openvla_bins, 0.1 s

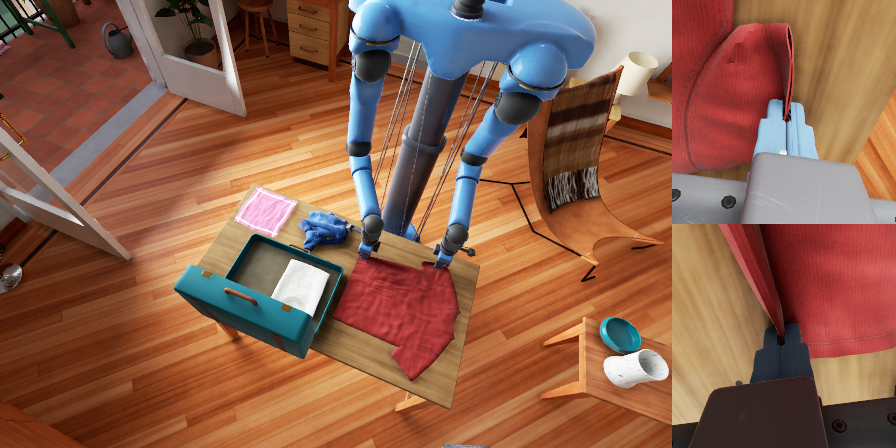R 120 132 1448, -7 58 81, -38 74 -56, 4. L 424 169 1439, -6 58 81, 38 -74 56, 5. Base. Camera 1310, 4 -53 -85

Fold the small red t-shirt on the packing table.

128 127 125 128 128 128 16 128 125 121 128 128 128 17 128 128 128
